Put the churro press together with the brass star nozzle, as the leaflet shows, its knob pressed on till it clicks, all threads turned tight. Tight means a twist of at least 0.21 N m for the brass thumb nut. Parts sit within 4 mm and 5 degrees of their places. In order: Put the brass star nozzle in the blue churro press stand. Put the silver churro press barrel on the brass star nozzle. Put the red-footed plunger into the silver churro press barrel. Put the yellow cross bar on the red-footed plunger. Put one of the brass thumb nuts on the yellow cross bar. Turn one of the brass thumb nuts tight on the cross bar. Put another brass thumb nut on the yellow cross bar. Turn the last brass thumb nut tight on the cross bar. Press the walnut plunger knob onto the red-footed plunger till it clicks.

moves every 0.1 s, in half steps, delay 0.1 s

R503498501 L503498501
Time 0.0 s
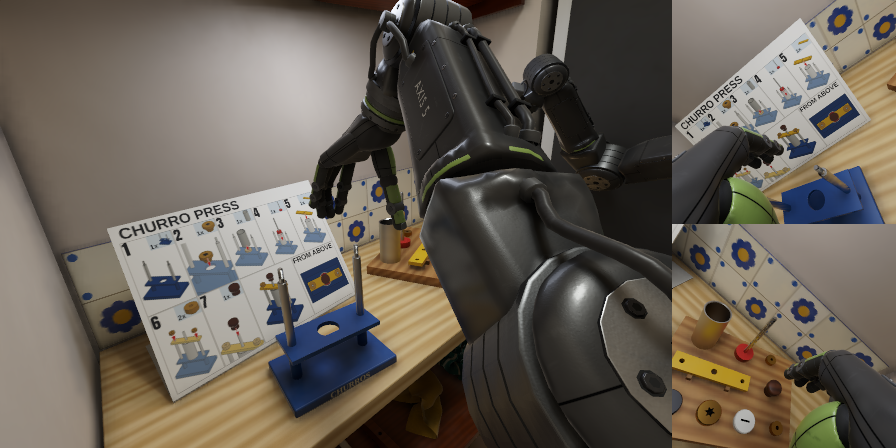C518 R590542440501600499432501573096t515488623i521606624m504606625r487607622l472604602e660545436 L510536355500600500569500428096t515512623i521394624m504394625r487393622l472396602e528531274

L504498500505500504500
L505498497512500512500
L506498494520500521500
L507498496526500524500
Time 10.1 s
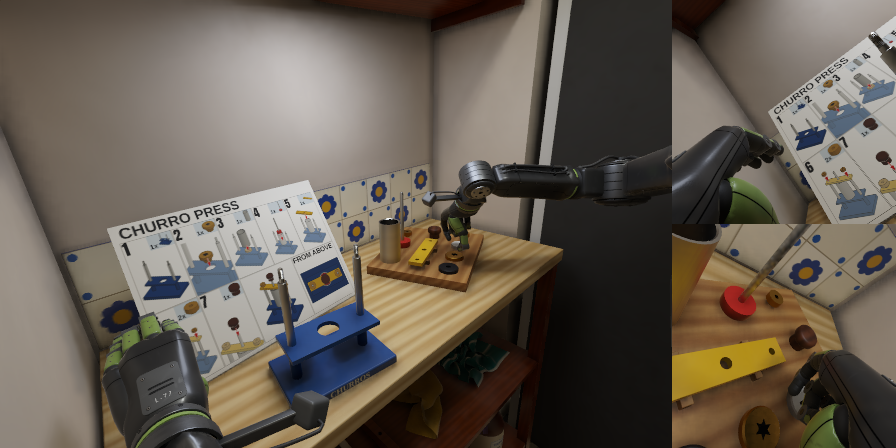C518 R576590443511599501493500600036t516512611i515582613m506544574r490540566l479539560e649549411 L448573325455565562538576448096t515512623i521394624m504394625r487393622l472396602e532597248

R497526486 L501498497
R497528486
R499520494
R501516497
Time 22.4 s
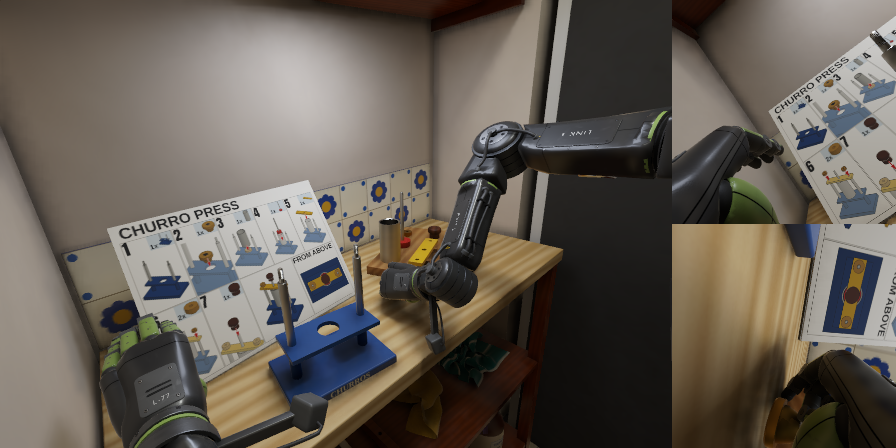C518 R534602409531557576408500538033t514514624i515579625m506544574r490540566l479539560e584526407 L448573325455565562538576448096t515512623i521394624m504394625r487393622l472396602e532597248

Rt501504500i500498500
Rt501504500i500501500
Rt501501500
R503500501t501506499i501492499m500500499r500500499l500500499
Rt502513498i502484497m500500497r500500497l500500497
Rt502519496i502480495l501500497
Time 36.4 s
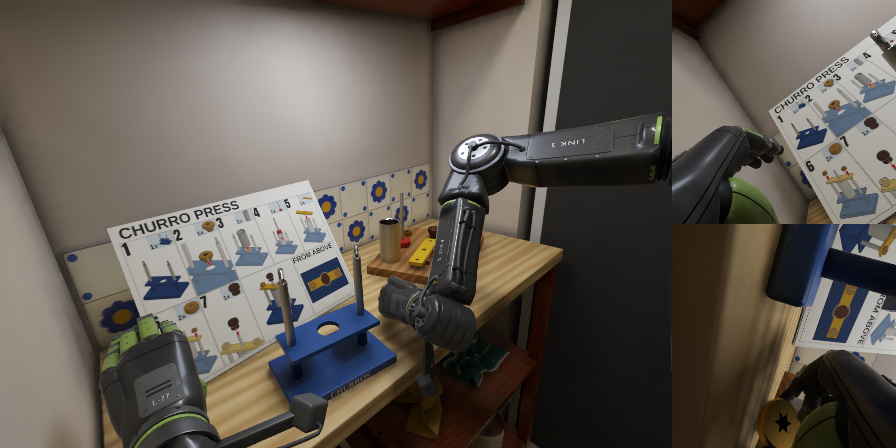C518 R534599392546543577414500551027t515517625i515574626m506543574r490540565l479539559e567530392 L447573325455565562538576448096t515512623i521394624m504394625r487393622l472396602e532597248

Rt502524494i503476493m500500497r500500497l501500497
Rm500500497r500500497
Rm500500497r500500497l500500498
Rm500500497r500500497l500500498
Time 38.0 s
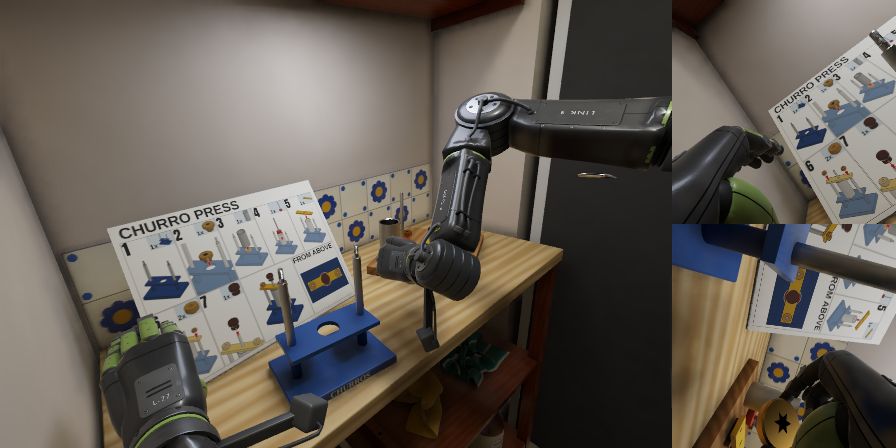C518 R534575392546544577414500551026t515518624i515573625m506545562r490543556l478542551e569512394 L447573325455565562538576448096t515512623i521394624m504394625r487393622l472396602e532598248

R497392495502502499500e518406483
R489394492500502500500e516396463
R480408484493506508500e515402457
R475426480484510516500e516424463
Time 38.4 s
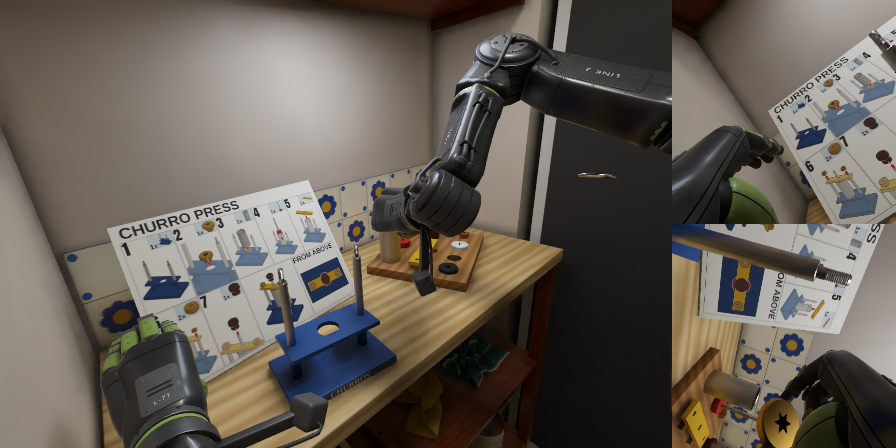C518 R532552391546544577414500552026t515518624i515573625m506545562r490543556l478542551e573491390 L448573325455565562538576448096t515512623i521394624m504394625r487393622l472396602e532598248

R468448476479514521500e511456478
R466462476477516524500e504484491
R461474471475516525500
R458480471477514524500
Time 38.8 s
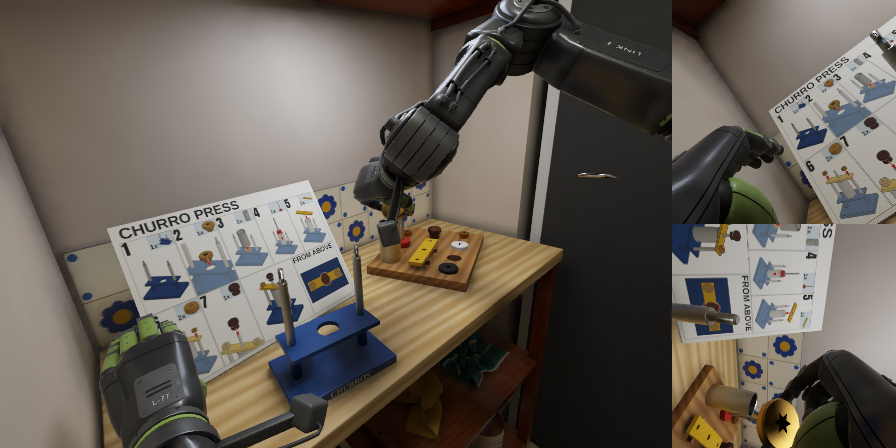C518 R525543385545563563421495561026t515518624i515573625m506545562r490543556l478542551e575480385 L447573325455565562538576448096t515512623i521394624m504394625r487393622l472396602e532597248

R457486469477514524500
R458488466477514524500
R458488466477514524500
R459488468475514525500e481532504
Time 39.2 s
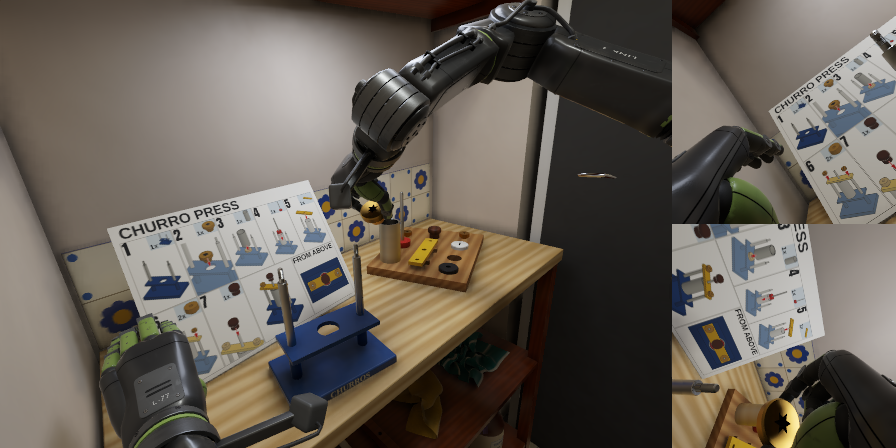C518 R515541377538580546429494570026t515518624i515573625m506545562r490543556l478542551e572483384 L447573325455565562538576448096t515512623i521394624m504394625r487393622l472396602e532597248

R459490468475516525500e480544509
R460494470476516523500
R460494470476514523500
R461494467477514524500
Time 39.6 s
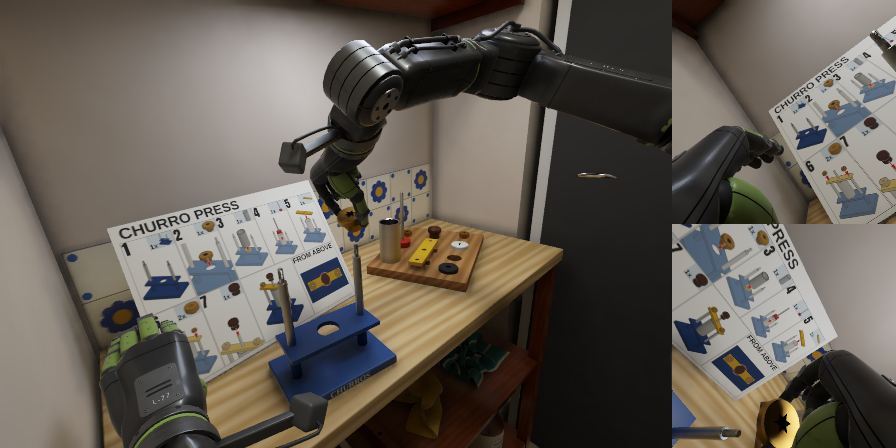C518 R505540370527593526439496579026t515518624i515573625m506545562r490543556l478542551e568490384 L447573325455565562538576448096t515512623i521394624m504394625r487393622l472396602e532597248

R461494467477514524500e491504489
R463494470477514524500e490502487
R471494477481512520500e493504492
R481496483487508514500
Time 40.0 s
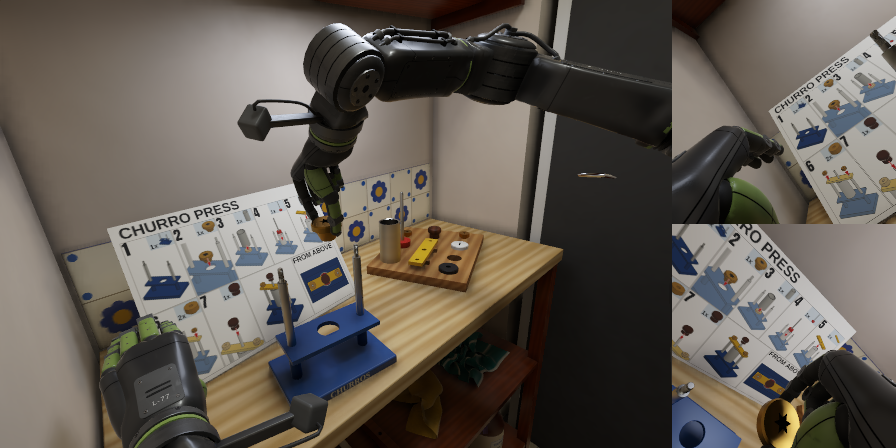C518 R495540362513599508448500585026t515518624i515573625m506545562r490543556l478542551e566491382 L447573325455565562538576448096t515512623i521394624m504394625r487393622l472396602e532597248

R491498491493504508500
hold
hold
R504496500
hold
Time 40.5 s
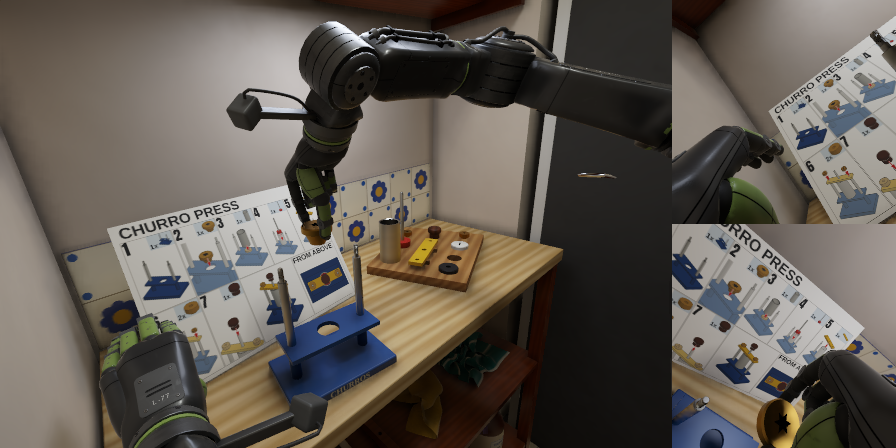C518 R493540361508600503450501587026t515518624i515573625m506545562r490543556l478542551e565492381 L447573325455565562538576448096t515512623i521394624m504394625r487393622l472396602e532597248

hold
R504496500
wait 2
R504524495501500497500
R503554494
R503582494501498497500
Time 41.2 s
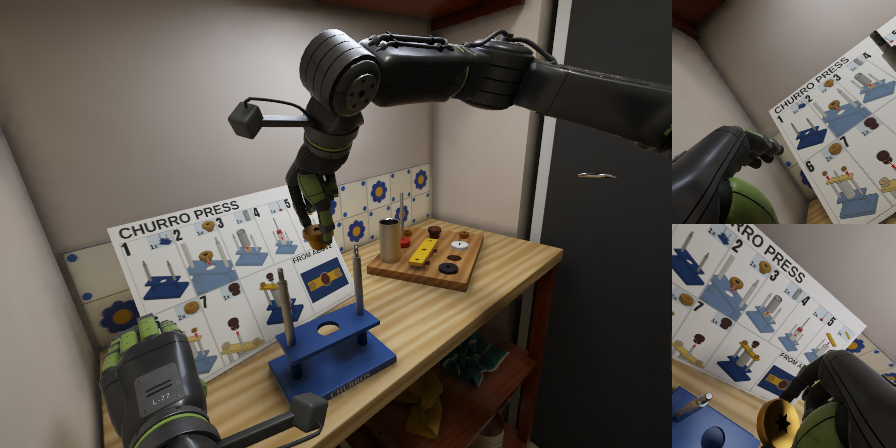C518 R493544360509600503450502587026t515518624i515573625m506545562r490543556l478542551e565493381 L448573325455565562538576448096t515512623i521394624m504394625r487393622l472396602e532597248

R503594498e486566512
R503598498e484586513
R504594500e486584508
R504576500e494566506
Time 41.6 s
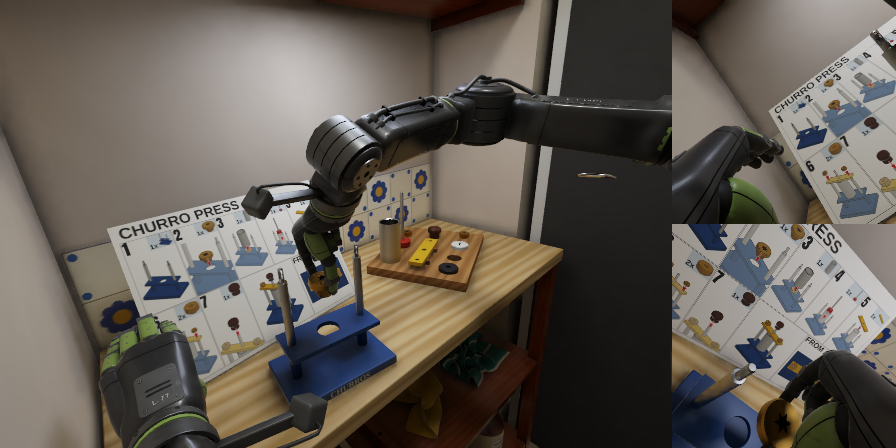C518 R493564359510599504450502586026t515518624i515573625m506545562r490543556l478542551e561507383 L447573325455565562538576448096t515512623i521394624m504394625r487393622l472396602e532597248

R503556498e497552502
R503534498e498538501
R502520499e496528497
R503514501
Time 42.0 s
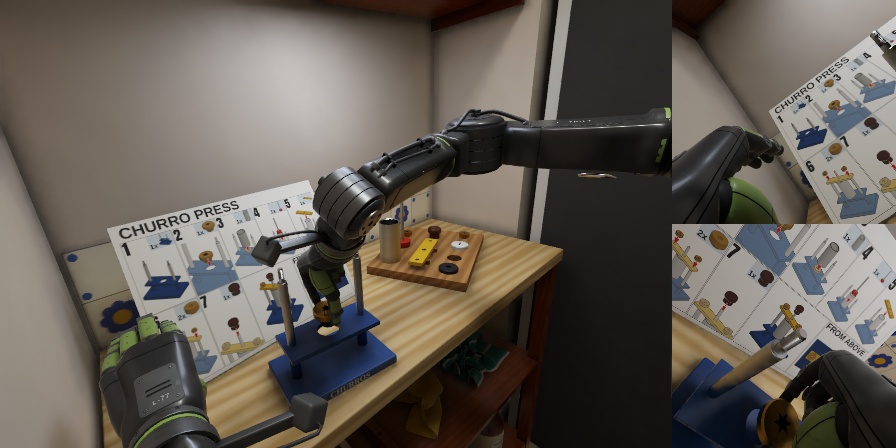C518 R493576359510599504450502586026t515518624i515573625m506545562r490543556l478542551e561519384 L447573325455565562538576448096t515512623i521394624m504394625r487393622l472396602e532597248

R503514501
R503512501
R503512501
R504512500
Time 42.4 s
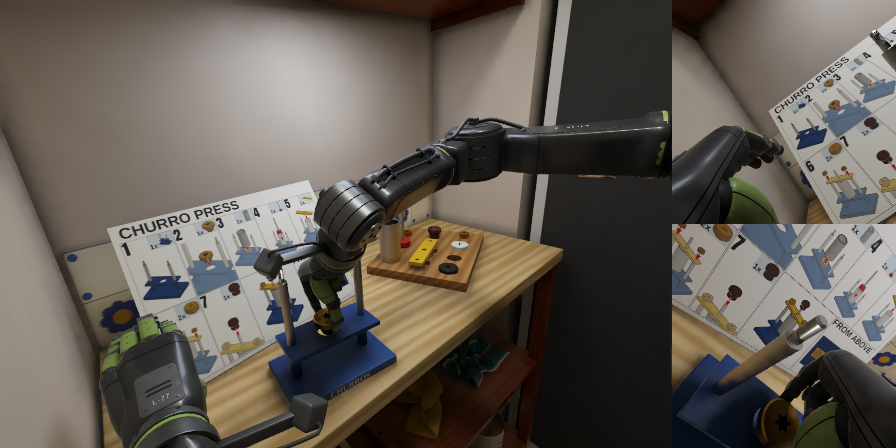C518 R493580359510599504450502586026t515518624i515573625m506545562r490543556l478542551e560522384 L447573325455565562538576448096t515512623i521394624m504394625r487393622l472396602e532597248

R503512498e498522497
R502506499e498518497
Re499508498
hold
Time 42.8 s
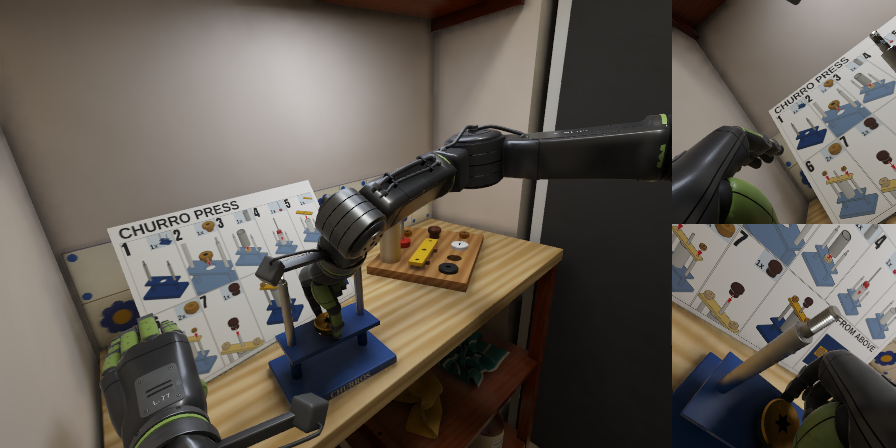C518 R493581359509599504450501587026t515517624i515572625m506545562r490543556l478542551e561525384 L448573325455565562538576448096t515512623i521394624m504394625r487393622l472396602e532597248

hold
R504500500t502518497i502482496
R504496500t501506499i501494499
R503492501t500499500i500501500
R503484501t499497500i500503500
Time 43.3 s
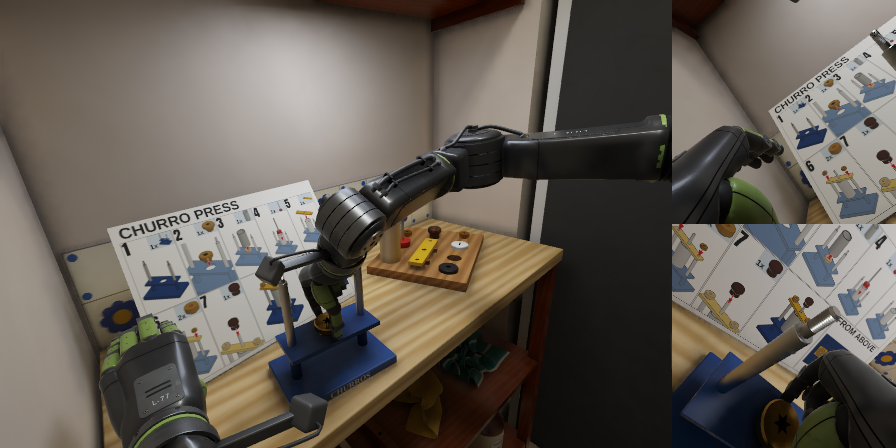C518 R493581359510599504450501586028t516516624i515573625m506545562r490543556l478542551e561525384 L447573325455565562538576448096t515512623i521394624m504394625r487393622l472396602e532597248

R504458503t500496500i500505500
R505432509t500495500i500507500m500499505r500498504l501498503
R504414528t500497500m500498507l501497504
R503410551m500499508r500498507l500499503e520446523
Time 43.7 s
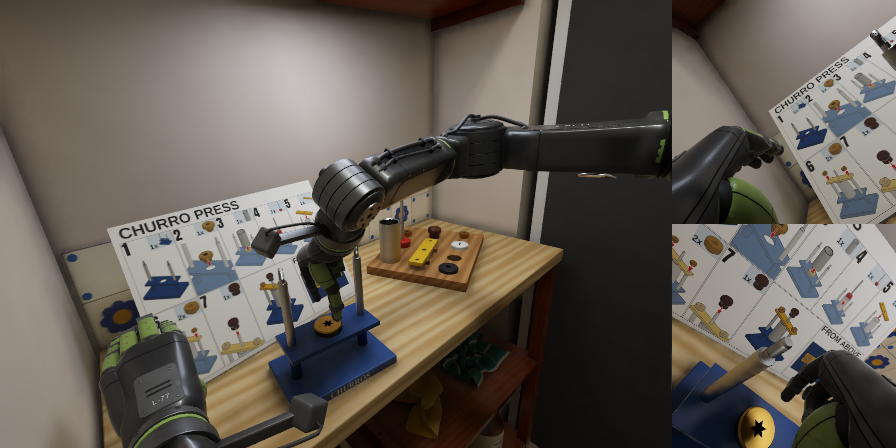C518 R493571361510599504450502586035t515512624i515580625m506544565r490542558l478541553e561521385 L447573325455565562538576448096t515512623i521394624m504394625r487393622l472396602e532597248

R504428578498500501500m500500506r500500504l500499502
R506452597499502503500m500500504r500500504l500500502
R509476610499502503500t500501500m500500503
R506490613499500503500r500500502l500500502
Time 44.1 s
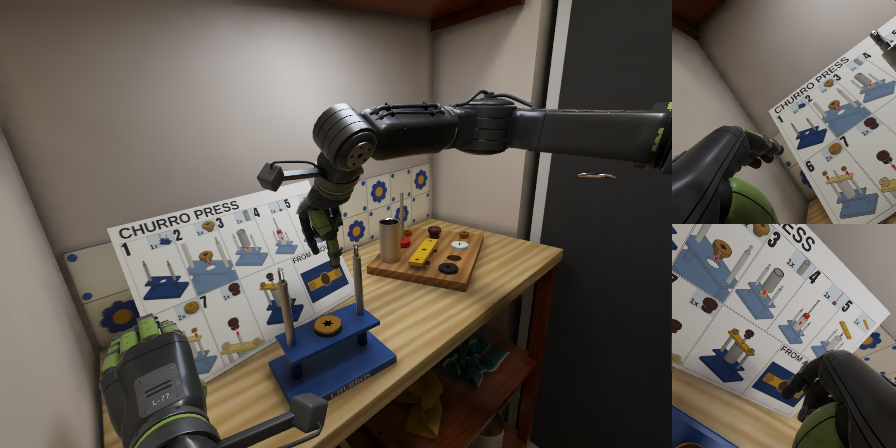C518 R494558378509600503450502587037t515511624i515581625m506543573r490541564l478540556e568513393 L448573325455565562538576448096t515512623i521394624m504394625r487393622l472396602e532598248

R506496613499500503500r500500502
R508498612l500500502e539498533
R512498612499500503500r500499501l501500502
R517496612500500504500
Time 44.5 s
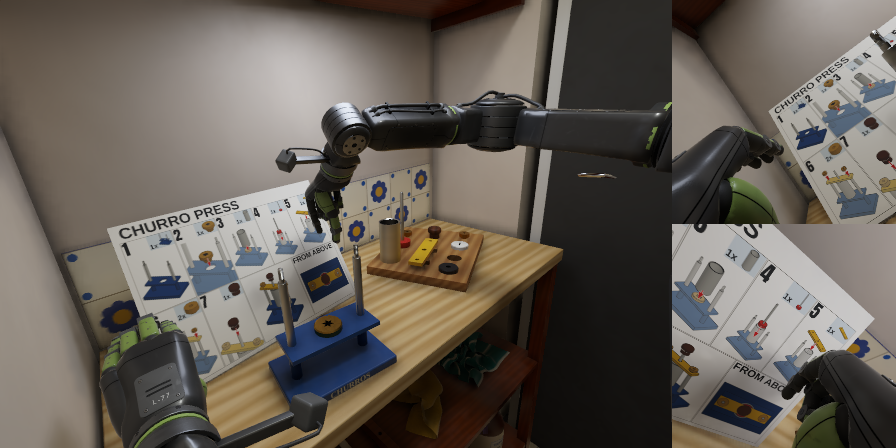C518 R495558403508600502450502587036t515512624i515581625m506543574r490541566l478540558e577513401 L447573325455565562538576448096t515512623i521394624m504394625r487393622l472396602e532597248

R530498607500502504500
R546498603500502504500
R563496593
R578496582498500505500e580504540
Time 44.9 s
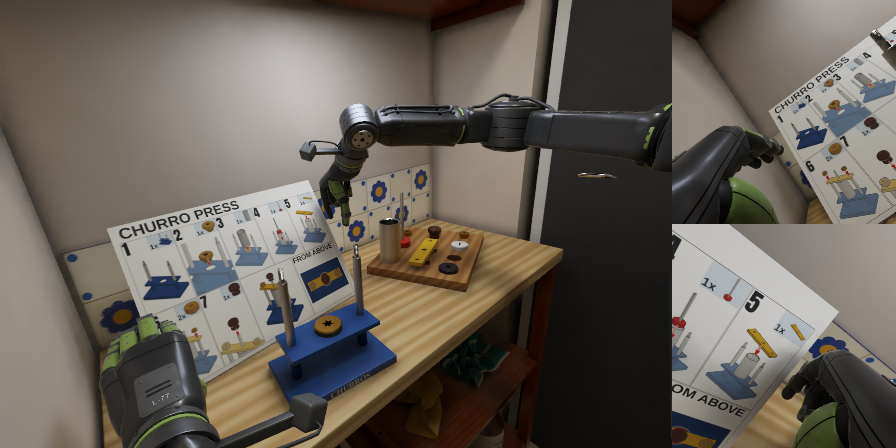C518 R502558426505600502451501587036t515512624i515582625m506543574r490540566l479540559e587515408 L447573325455565562538576448096t515512623i521394624m504394625r487393622l472396602e532597248

R590498567e592504538
R598498557498502505500e598502532
R599502550
R593508547497502504500
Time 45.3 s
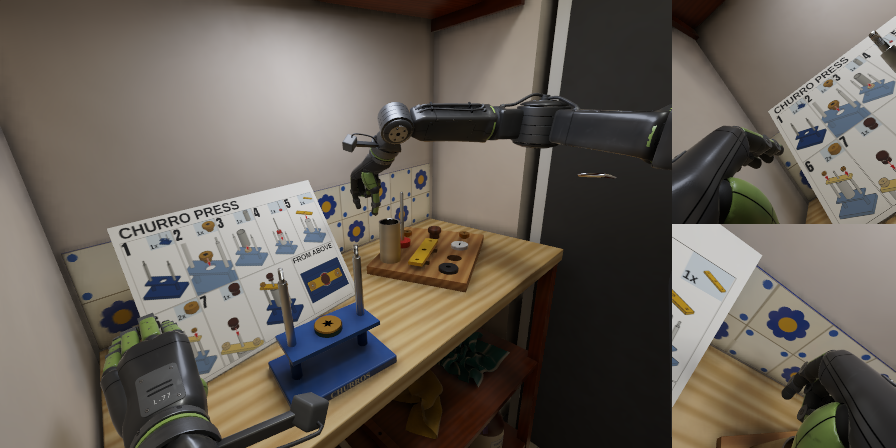C518 R521557440501600501452500588036t515512624i515582625m506543574r490540566l479540559e607516417 L448573325455565562538576448096t515512623i521394624m504394625r487393622l472396602e532598248

R569518533
R544526521
R520518507
R507504501
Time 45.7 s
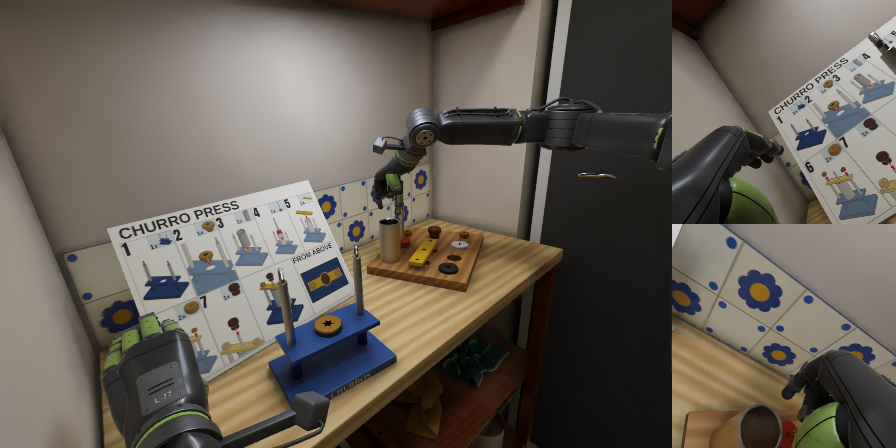C518 R534562447500600500452500588036t515512624i515582625m506543574r490540566l479540559e622519419 L448573325455565562538576448096t515512623i521394624m504394625r487393622l472396602e532598248

hold
hold
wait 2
R499498498
R498498497
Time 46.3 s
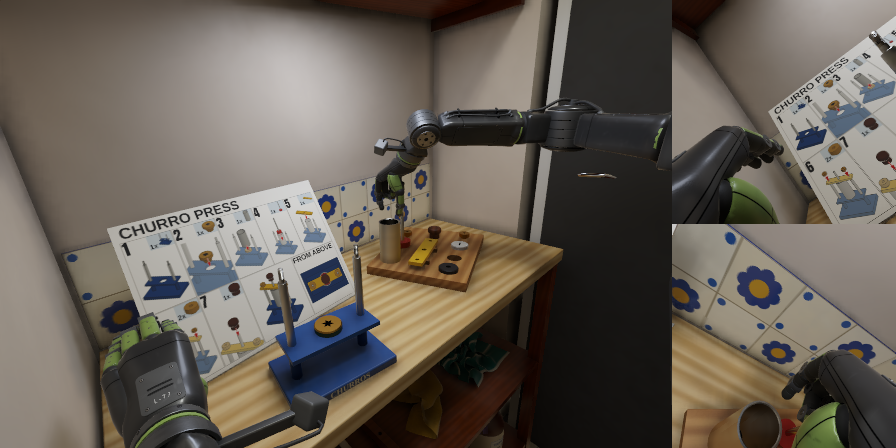C518 R534562447500600500452500588036t515512624i515582625m506543574r490540566l479540559e623519419 L448573325455565562538576448096t515512623i521394624m504394625r487393622l472396602e532598248

hold
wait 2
Rt500499500i500502500
Rt500494501i502508501m499501511
Rt500486501i505512501m498513534
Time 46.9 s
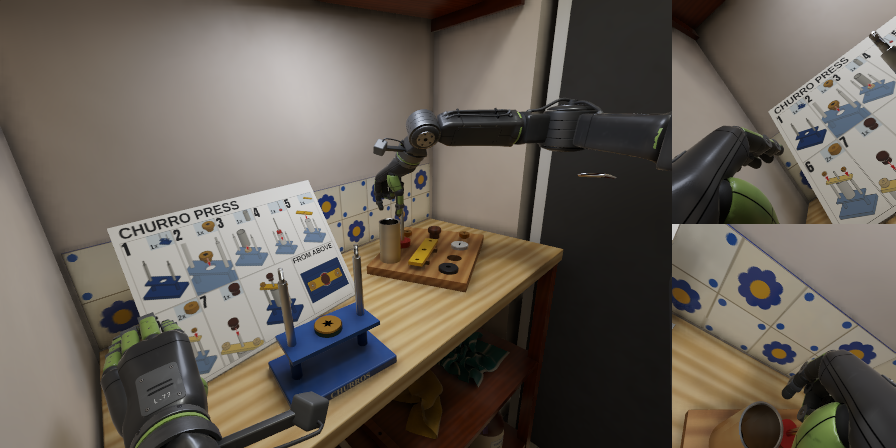C518 R534562447500600500452500588037t515511624i515583625m506543575r490540566l479540559e623519419 L448573325455565562538576448096t515512623i521394624m504394625r487393622l472396602e532598248

Rt500480499i506519499m499544547
Rt500483498i506513499m501557536
Ri504509499m502547514
Ri502504499m502524501
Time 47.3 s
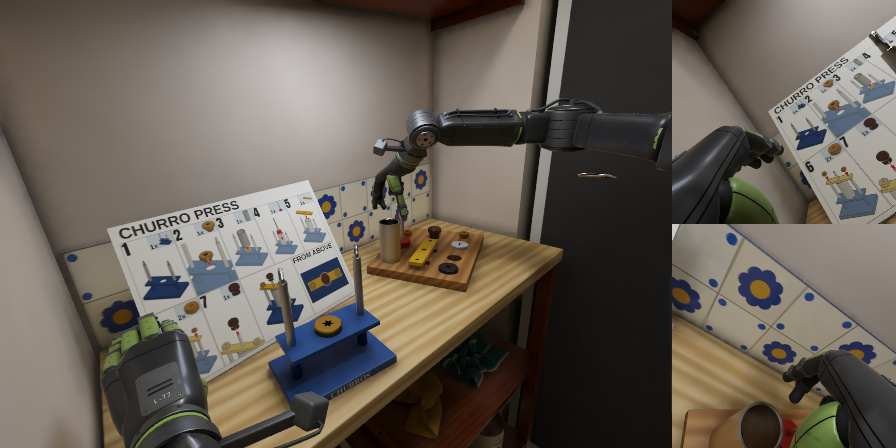C518 R534562447500600500452500588093t515490624i522603625m505592626r490540566l479540559e623519419 L448573325455565562538576448096t515512623i521394624m504394625r487393622l472396602e532598248

hold
Rm500503500
Rt500504501i501496500m500495500
hold
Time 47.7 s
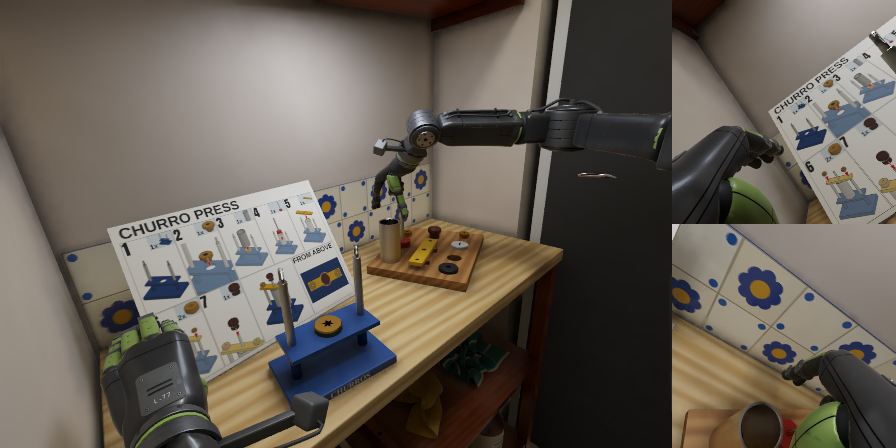C518 R534562447500600500452500588096t515488623i523603625m507606625r490540566l479540559e623519419 L448573325455565562538576448096t515512623i521394624m504394625r487393622l472396602e532598248

Rt500508501i500498500m500495500
Rm500495500
hold
Ri501507498m500499500
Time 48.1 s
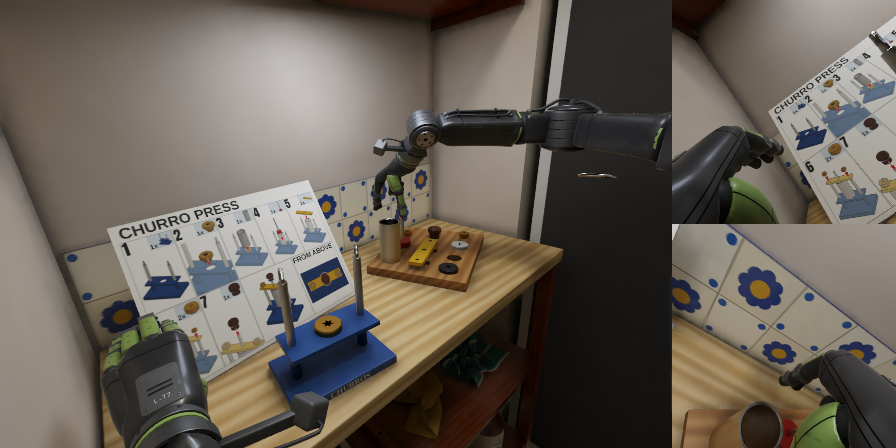C518 R534562447500600500452500588085t515497624i523595627m506598625r490540566l479540559e623519419 L448573325455565562538576448096t515512623i521394624m504394625r487393622l472396602e532598248

Rt500507501i500504499m500497500r500500499
Rt499500500i501504498m500499500r500501500
Rt500499500i500502499
hold
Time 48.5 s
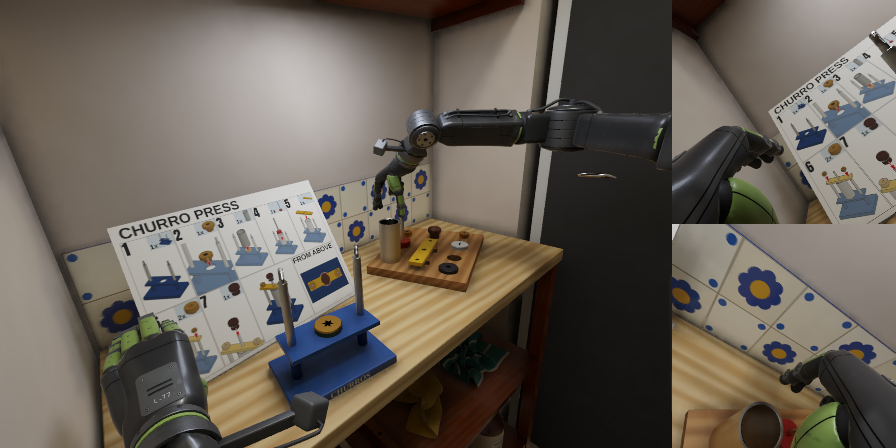C518 R534562447500600500452500588082t515499625i523597627m506596625r490540566l479540559e623519419 L448573325455565562538576448096t515512623i521394624m504394625r487393622l472396602e532598248

Ri500503498
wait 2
R501514497t500504500i501509498m500495500
R501532497
R501538497501498502500m500495500
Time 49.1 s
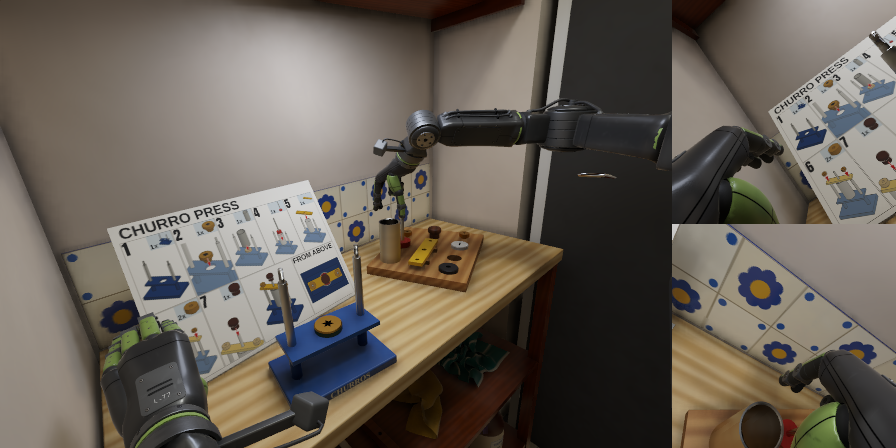C518 R534563447500600500452500588082t515499625i523597627m506595625r490541566l479540559e623520419 L448573325455565562538576448096t515512623i521394624m504394625r487393622l472396602e532598248

R501532497t500503500m500495500
R501528497t500503499m500495500
R501522497m500495500
R501516497t500504500m500495500e496498500
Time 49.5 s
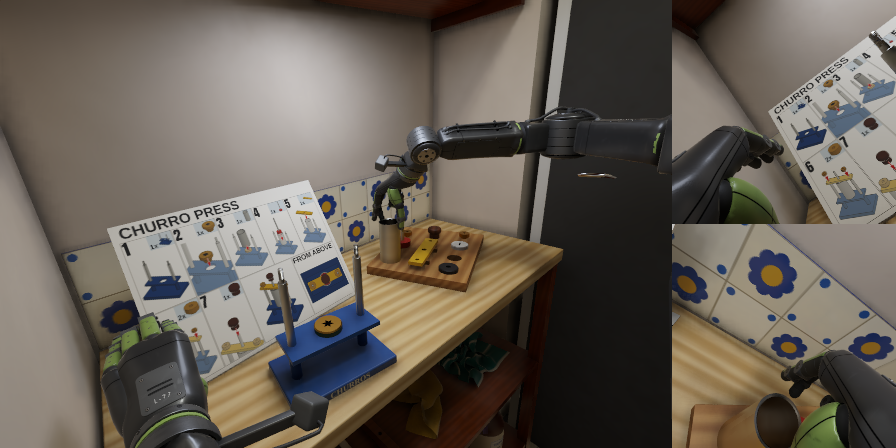C518 R534571447500600500451500587077t515504625i524602626m506588625r490541566l479540559e623523419 L448573325455565562538576448096t515512623i521394624m504394625r487393622l472396602e532598248

R502510499t500506500m500495500e496496500
R502504499m500495500e500498500
Rt500505500m500495500e500502500
Rt500505500m500495500
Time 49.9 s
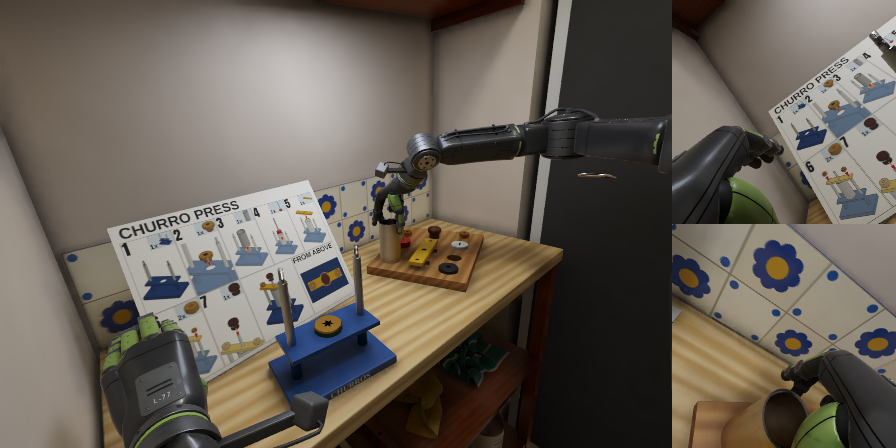C518 R534574446500600500451500587068t515509624i524602626m506582625r490541566l479540559e623523419 L448573325455565562538576448096t515512623i521394624m504394625r487393622l472396602e532597248

Rm500499500
Rt500503500m500501500
Rt500507500i500497501m500495499r500500499
Rt501517498i499492502m500490498r500500497l500500498
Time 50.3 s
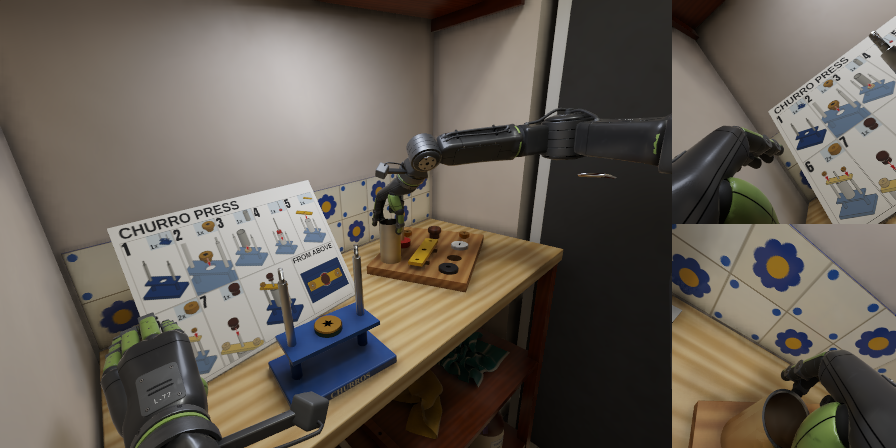C518 R534574446500600500451500587064t515513624i524602625m506580625r490541566l479540559e623523419 L448573325455565562538576448096t515512623i521394624m504394625r487393622l472396602e532597248

Rt501525496i499488503m500486497
Rr500500497l501500497
Rt500522495i500493501m500483496r500500497
Rm499481495r500500497l501501498
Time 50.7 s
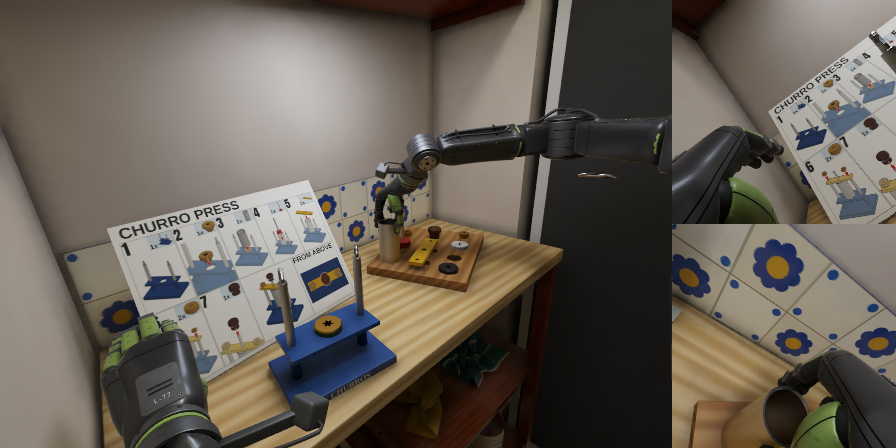C518 R534574446500600500451500587053t516518624i523591628m506581626r490541563l479540557e623523419 L448573325455565562538576448096t515512623i521394624m504394625r487393622l472396602e532597248

Ri500497500r500500497l500500498
Ri500498499m500480494r500500497l500500498
hold
Rt499519496m500480495r500501497l500501498
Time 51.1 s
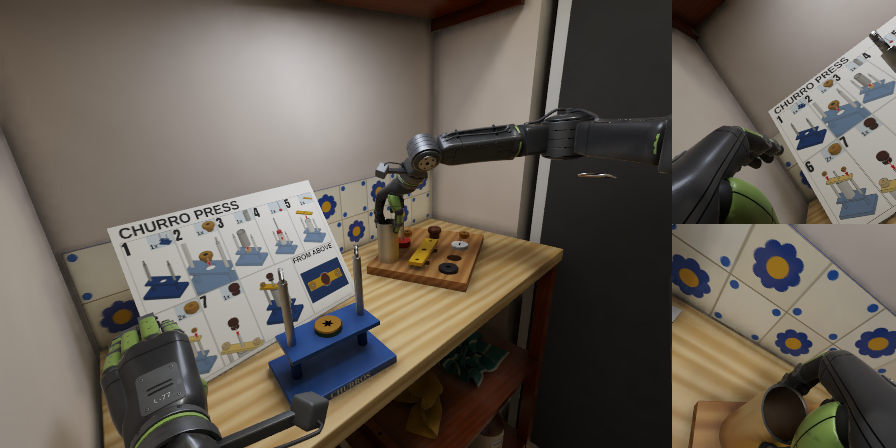C518 R534574446500600500451500587048t517520624i523586628m505580626r490540559l479540554e623523419 L448573325455565562538576448096t515512623i521394624m504394625r487393622l472396602e532597248

Rt499515497m500485497r500501498
Rt500505499m500495499r500500501l500499500
Rt500499500i500501501m500501500l500499501
Rt500497500i500503501m500503500
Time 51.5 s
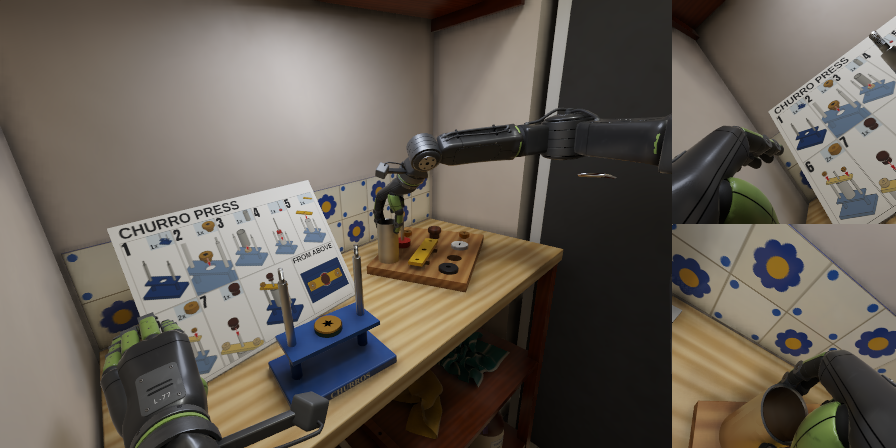C518 R534574446500600500451500587050t517519624i523586628m506581626r491541558l479540553e623523419 L448573325455565562538576448096t515512623i521394624m504394625r487393622l472396602e532597248

Rt500496500i500504500m500505500
Rt499478500i500511498m500517499r500500502l500500502
Ri500513497m500514499r500499504
Rt499486499i501512497m500508499r500500504
